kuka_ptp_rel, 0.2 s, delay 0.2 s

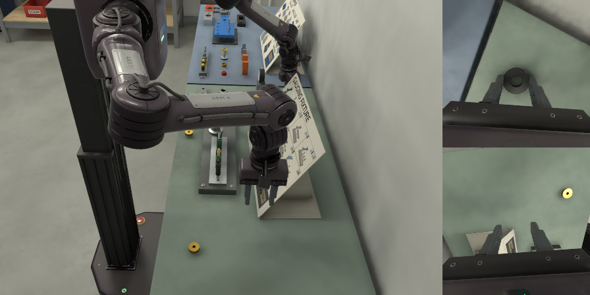R joints 88 75 -101 108 -77 -5 32, 411 -369 1044, 0 0 -100, -100 0 0, 50. L joints 73 33 -123 37 -41 16 -51, 609 428 876, 17 6 -98, 34 -94 0, 44. Torso joints 901. Base. Camera 308 -1025 1754, 0 77 -64, 100 2 3

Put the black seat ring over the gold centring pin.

R: PTP_REL {A1 0.01, A2 0.07, A3 0.00, A4 0.10, A5 0.00, A6 -0.03, A7 0.02}
L: PTP_REL {A1 2.71, A2 2.60, A3 0.56, A4 4.77, A5 -1.69, A6 -1.92, A7 0.20}
L: GRIP(34.1)
